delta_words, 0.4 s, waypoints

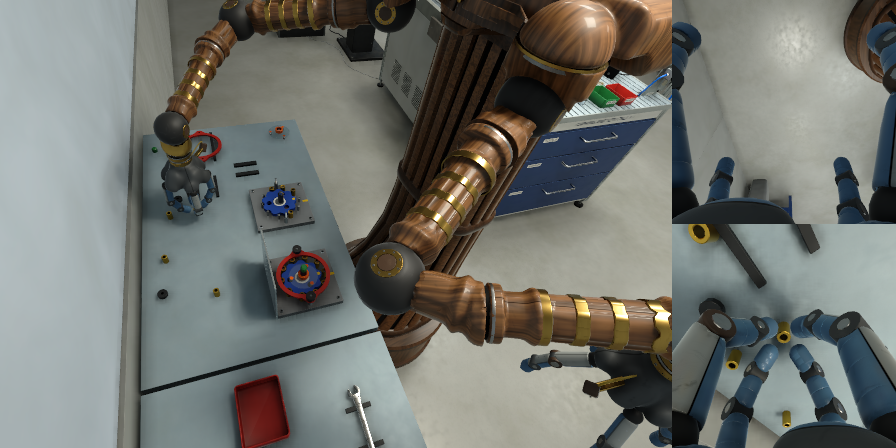R -354 875 772, 1 100 0, 51 -1 -86, 25, tips 0 -23 178, 23 0 179, 0 22 178, -22 0 179. L 509 653 178, 0 100 0, -85 0 53, 195, tips 0 110 179, 110 0 179, 0 -110 179, -110 0 179. Base. Camera 1763, 7 77 64, 100 -9 0

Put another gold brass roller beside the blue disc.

R left 1 down 8 tipaway 0 close 1t500501501i500500500m500500501r501500500 L right 0 B500500500
